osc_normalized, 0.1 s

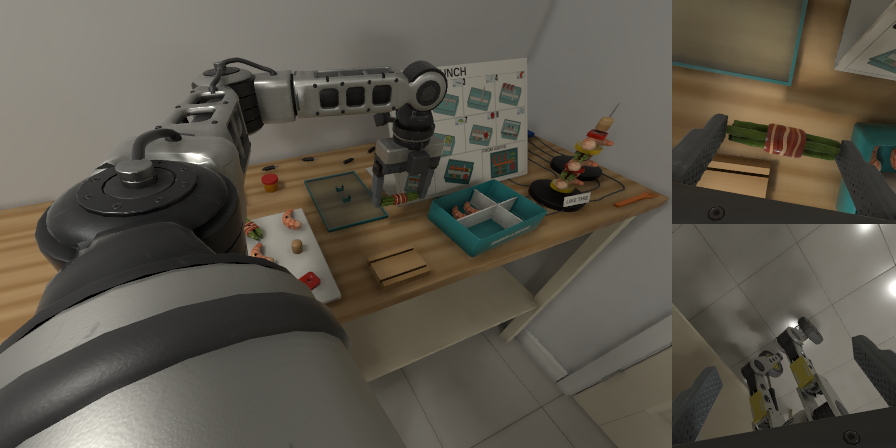R 330 -279 269, 0 0 -100, -50 -87 0, 110. L 423 388 85, 0 0 -100, 97 -24 0, 92. Base. Head 59 43. Camera 83 72 417, 38 63 -68, 86 -51 0

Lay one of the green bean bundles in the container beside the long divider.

[0.000, 0.000, 0.000, 0.000, 0.000, 0.000, -1.00, 0.138, -0.112, 0.001, -0.003, -0.003, 0.037, -0.63, 0.000, 0.000, 0.000, 0.000, 0.000]
